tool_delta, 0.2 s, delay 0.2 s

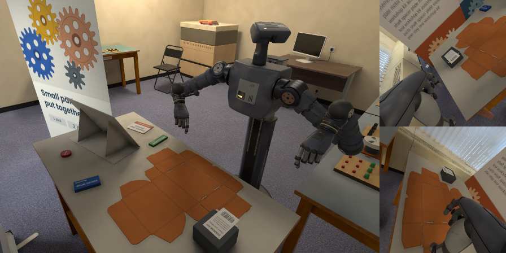R -10 596 1031, 3 99 -10, 22 -10 -97, 45, tips 15 5 123, 15 85 119, 6 44 75, -10 40 66, -21 39 60. L 437 508 656, -1 100 -1, 82 1 57, 45, tips 15 -5 122, 15 -86 121, 6 -44 74, -10 -40 66, -21 -39 60. Base. Camera 1559, 1 49 87, 100 -3 0

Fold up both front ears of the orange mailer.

R486489588500500499487t500510487i501493489m500500500r500500500l500500500 L562466562504501534486t500489487i500508490m500500501r500500501l500500500 B500500500
